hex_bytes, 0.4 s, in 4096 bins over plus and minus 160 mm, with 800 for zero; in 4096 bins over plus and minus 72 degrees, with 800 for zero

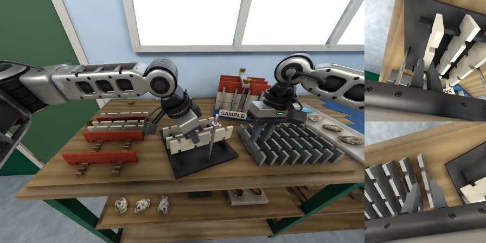R 249 272 291, -1 100 0, -100 -1 -5, 24. L 38 261 278, 38 92 14, -35 0 94, 8. Base. Head 10 36. Camera 1212, 0 58 81, 100 0 0

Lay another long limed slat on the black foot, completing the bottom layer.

80180997180E801800C7C8837FB9377F97EF803FFF800800800800800
